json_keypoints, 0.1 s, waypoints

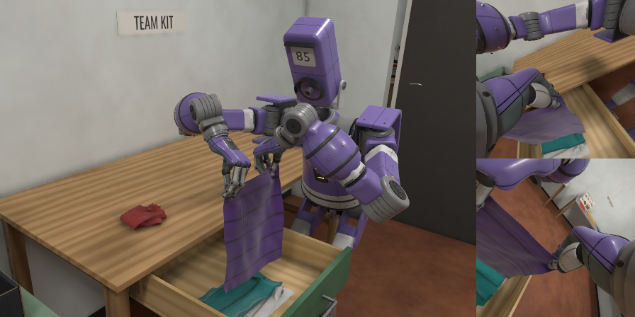R 584 -9 1050, 26 3 -96, 1 100 4, 0, tips 18 41 125, 21 50 126, 7 46 124, -12 47 122. L 388 -4 1041, -23 1 -97, 2 100 1, 0, tips 14 -49 124, 23 -54 126, 5 -52 128, -13 -47 122. Base. Camera 1351 531 1491, -78 -53 -35, -57 82 3
{"right": {"points": [551.9, -12.7, 1166.0, 583.4, -18.9, 1050.0, 583.6, 1.1, 1050.7], "thumb": [18.0, 40.6, 124.7], "index": [21.0, 50.2, 125.6], "middle": [6.9, 45.5, 124.3], "ring": [-12.3, 47.1, 121.7]}, "left": {"points": [414.9, -5.7, 1157.7, 388.1, 5.6, 1040.9, 387.8, -14.4, 1040.8], "thumb": [13.9, -49.3, 123.7], "index": [22.5, -54.5, 126.5], "middle": [4.8, -52.3, 128.3], "ring": [-12.7, -47.4, 122.0]}, "base": [0.0, 0.0, 0.000]}

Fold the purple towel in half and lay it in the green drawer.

{"right": {"points": [550.8, 5.9, 1158.5, 584.2, 0.8, 1042.9, 584.2, 20.7, 1043.7], "thumb": [19.5, 75.0, 106.1], "index": [19.0, 28.7, 114.7], "middle": [4.7, 37.2, 119.5], "ring": [-12.3, 47.0, 121.7]}, "left": {"points": [417.0, 21.1, 1147.3, 388.6, 25.6, 1030.4, 388.5, 5.6, 1031.3], "thumb": [19.4, -82.5, 105.1], "index": [18.9, -31.2, 115.3], "middle": [5.3, -36.6, 118.9], "ring": [-12.5, -46.8, 121.7]}, "base": [0.0, 0.1, 0.000]}
